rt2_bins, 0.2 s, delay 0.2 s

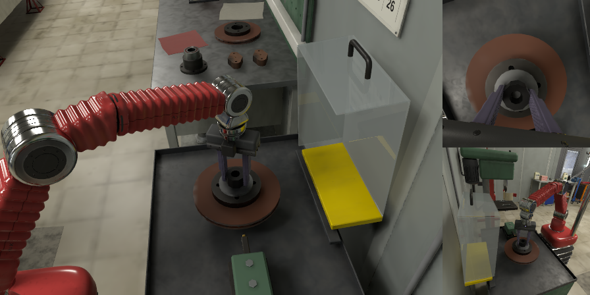R 600 300 995, 0 0 -100, 91 -42 0, 51. Camera 547 -382 1724, 2 74 -67, 99 -9 -7

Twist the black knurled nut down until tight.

0 128 128 128 128 128 128 124
